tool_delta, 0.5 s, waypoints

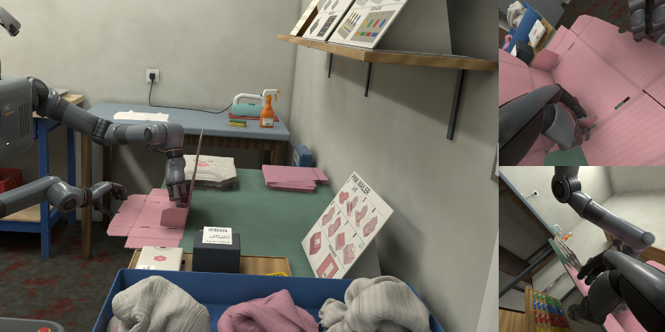R -415 618 1689, 47 73 50, 29 -66 69, 47, tips 17 15 124, 26 79 125, 6 79 124, -15 78 121. L -209 593 1750, 21 93 31, -9 -29 95, 25, tips 17 -36 122, 24 -51 119, 6 -103 124, -13 -46 111. Base. Camera 626, 2 26 97, 100 -8 0

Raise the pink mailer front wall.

R480539526499500500499t500500500i500500500 L505500514496503502485t501491497i499506497m500495500r500500499 B500500500
